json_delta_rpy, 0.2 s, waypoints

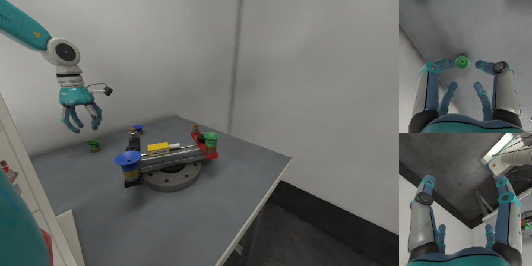R 491 -310 360, 0 0 -100, 0 100 0, 126, tips 0 -73 123, 72 0 123, 0 72 123, -72 0 123. L 236 642 104, 1 0 -100, 37 -93 1, 51, tips 0 32 123, 33 0 123, 0 -32 123, -33 0 123. Base. Head 41 25. Camera 145 61 289, 68 60 -43, 66 -75 0

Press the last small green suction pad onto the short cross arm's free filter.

{"right": {"position": {"x": 0.4, "y": -0.1, "z": -0.3}, "rotation": {"roll": 0.0, "pitch": 0.1, "yaw": 0.0}, "index": {"index_x": -0.1, "index_y": 0.0, "index_z": 0.0}, "ring": {"ring_x": 0.1, "ring_y": 0.0, "ring_z": 0.0}}, "left": {"position": {"x": -3.7, "y": 11.0, "z": -27.2}, "rotation": {"roll": 0.2, "pitch": 0.0, "yaw": -0.1}, "thumb": {"thumb_x": 0.0, "thumb_y": 0.1, "thumb_z": 0.0}, "index": {"index_x": 0.2, "index_y": 0.0, "index_z": 0.0}, "middle": {"middle_x": 0.0, "middle_y": 0.3, "middle_z": 0.6}, "ring": {"ring_x": -0.1, "ring_y": 0.0, "ring_z": -0.1}}, "base": {"forward": 0.1, "left": 0.0, "turn_left": 0.0}}
